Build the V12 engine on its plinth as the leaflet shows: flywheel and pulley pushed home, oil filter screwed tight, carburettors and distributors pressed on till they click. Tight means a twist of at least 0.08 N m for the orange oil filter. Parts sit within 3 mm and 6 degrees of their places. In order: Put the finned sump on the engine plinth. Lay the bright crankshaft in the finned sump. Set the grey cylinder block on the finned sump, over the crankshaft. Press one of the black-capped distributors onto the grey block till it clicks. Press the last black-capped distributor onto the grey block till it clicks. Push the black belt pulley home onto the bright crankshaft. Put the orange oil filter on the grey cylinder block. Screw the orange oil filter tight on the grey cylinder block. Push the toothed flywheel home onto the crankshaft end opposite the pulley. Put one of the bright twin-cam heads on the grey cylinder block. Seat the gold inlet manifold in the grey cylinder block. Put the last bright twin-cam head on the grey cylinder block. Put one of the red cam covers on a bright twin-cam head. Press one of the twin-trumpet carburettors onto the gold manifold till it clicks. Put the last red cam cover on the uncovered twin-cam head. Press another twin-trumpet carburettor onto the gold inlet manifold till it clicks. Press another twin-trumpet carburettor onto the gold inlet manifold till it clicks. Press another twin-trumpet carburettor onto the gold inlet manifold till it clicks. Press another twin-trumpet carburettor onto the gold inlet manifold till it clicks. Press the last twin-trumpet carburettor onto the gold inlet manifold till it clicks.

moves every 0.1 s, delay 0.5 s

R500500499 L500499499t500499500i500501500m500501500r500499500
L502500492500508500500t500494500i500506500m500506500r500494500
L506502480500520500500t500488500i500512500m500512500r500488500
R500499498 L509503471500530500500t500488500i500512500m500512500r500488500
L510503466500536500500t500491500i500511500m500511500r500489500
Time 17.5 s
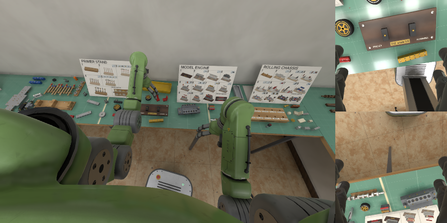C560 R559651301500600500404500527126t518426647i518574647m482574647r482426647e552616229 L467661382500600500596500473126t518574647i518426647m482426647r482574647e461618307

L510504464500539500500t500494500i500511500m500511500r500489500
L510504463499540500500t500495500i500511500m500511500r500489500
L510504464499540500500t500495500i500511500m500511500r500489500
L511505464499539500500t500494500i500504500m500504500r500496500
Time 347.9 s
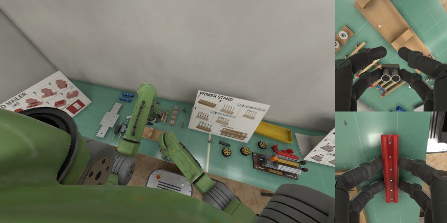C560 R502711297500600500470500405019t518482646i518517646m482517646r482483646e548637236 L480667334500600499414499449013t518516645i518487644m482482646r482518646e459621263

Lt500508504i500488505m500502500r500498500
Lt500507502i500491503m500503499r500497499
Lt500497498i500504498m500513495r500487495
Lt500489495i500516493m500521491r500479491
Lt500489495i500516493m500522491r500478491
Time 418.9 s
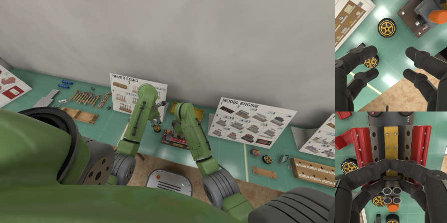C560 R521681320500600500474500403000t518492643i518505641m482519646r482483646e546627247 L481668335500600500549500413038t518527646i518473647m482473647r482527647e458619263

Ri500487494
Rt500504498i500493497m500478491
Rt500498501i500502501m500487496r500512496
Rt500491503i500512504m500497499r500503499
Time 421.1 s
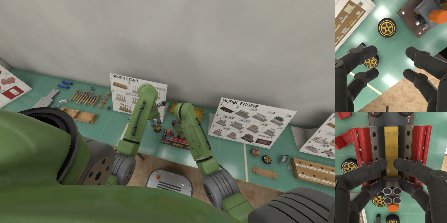C560 R521681320500600500474500403000t518492642i518505641m482518646r482484646e546627247 L480668335500600500549500413038t518527646i518473647m482473647r482527647e458619263

Rm500504501
Rm500501500r500499500
R500498499r500499500 L500501499501499500500t500498500i500503500m500502500r500498500
R502486499 L495512506501491500500t500497500i500505499m500505499r500495499
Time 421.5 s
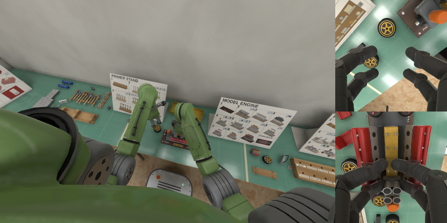C560 R521681320500600500474500403009t518486644i518511643m482519646r482482646e546627247 L480668335500600500549500413038t518527646i518473647m482473647r482527647e458619263

R505473498500502500500t500498500i500502500m500502500r500498500 L489525513500481500500t500499500i500502500m500502500r500498500e501512509
R514475497500514500500t500496500i500504500m500503500r500497500 L484534519500474500500t500497500i500505499m500505499r500495499e501514513
R524486495499528500500r500497500 L480538521500469500500t500499500i500499500m500499500r500501500
R532493493499536500500 L473536521501466500500t500499500
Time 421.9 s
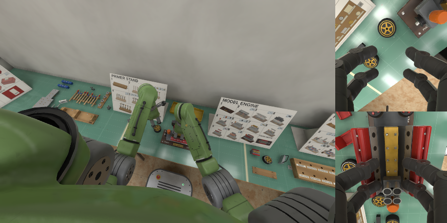C560 R521681319500600500474500403030t518477647i518523646m482524647r482477646e546627247 L480668335500600500549500413038t518527646i518473647m482473647r482527647e458620262

R536495492500538500500 L467531520502465500500t500501500
R538497491500539499500e507499488 L460524517502466501500
R537497491499539499500e506499490 L454516514501466501500
R537496491499539499500 L451512512501467501500
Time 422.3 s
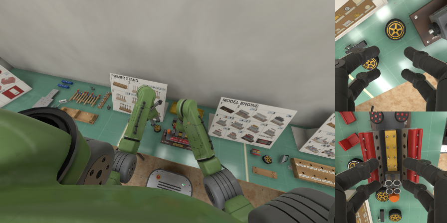C560 R524673319500600500466500406033t518475647i518525646m482525647r482475646e547624246 L477677340500600499569500427033t518525646i518476647m482476646r482524646e459623266

R537497492500539499500 L450510511501468501500
R537497492500539499500 L451508511501469501500
R537497492499538499500 L454507510501471501500
R536497492499537499500 L462506508501475501500
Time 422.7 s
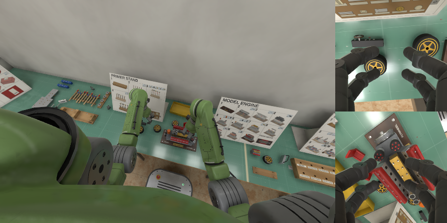C560 R540671315499600500418500443038t518473647i518527646m482527647r482473647e551625240 L460692350500600499597500475033t518524646i518475646m482476646r482524646e457626274

R535497493500535499500 L471504506501481501500
R529497493500529499500 L483502503501489501500
R522497495500522499500
R512499496500513499500
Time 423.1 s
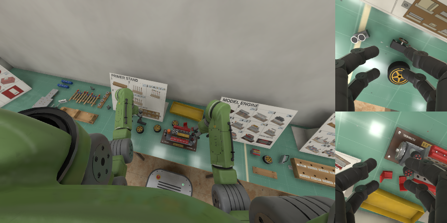C560 R556669312500600500400500498038t518473647i518527646m482527647r482473647e553626237 L440696355501600499598500522033t518524646i518475646m482476646r482525646e452625281

hold
R501500499
L500500499
L500501498
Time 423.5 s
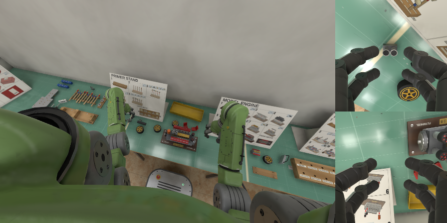C560 R569667309500600500410500544038t518473647i518527646m482527647r482473647e554627237 L429698358501600500590500544033t518524646i518475646m482476646r482525646e450625284

L503507494
L506515488
L506518489
L503516493
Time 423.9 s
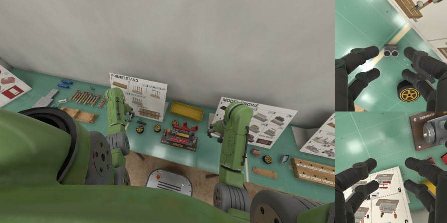C560 R571668309501600500414500551038t518473647i518527646m482527647r482473647e553628237 L429698358500600500590500544033t518524646i518475646m482476646r482525646e449625284

L501514497500501500500
L500514499
L500509500
hold
